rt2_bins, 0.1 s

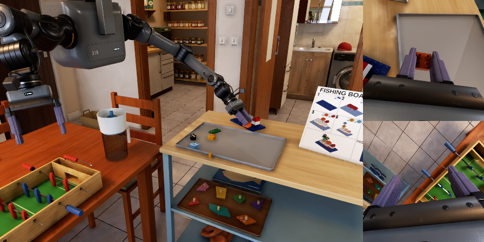R 343 -529 309, 28 -13 -95, -62 -78 -8, 94. L 665 325 87, 75 -22 -62, -29 -96 0, 30. Base. Camera 965 -886 591, -45 81 -38, 88 48 -2

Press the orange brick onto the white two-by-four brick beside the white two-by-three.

0 128 128 128 128 128 128 0 121 146 130 128 128 120 199 128 128 128
